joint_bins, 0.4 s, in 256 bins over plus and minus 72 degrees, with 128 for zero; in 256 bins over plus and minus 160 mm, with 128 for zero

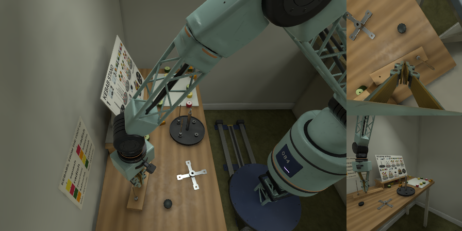R joints 4 47 99 0 33 -126, 831 -55 66, 0 0 -100, 85 53 0, 3. Torso joints 158. Base. Camera 821 286 874, -20 -61 -77, -96 26 5

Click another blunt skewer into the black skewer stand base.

128 125 128 128 131 128 0 128 128 128 128
